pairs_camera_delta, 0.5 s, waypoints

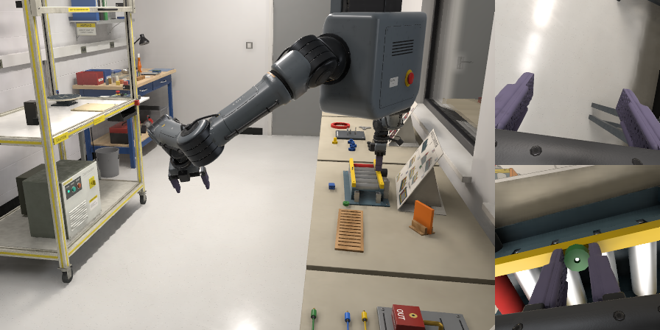R 616 10 2256, 0 95 31, -23 30 -93, 27. L -190 73 1666, 18 65 74, 98 -13 -13, 94. Base. Camera 1657, 0 -95 -31

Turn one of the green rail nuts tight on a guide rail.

R: position x=+2 y=+0 z=+0 rotation rx=+0.0 ry=+56.1 rz=+17.8 grip=-8 | L: position x=+1 y=+0 z=+0 | base forward=+0 left=+0 turn_left=+0.0
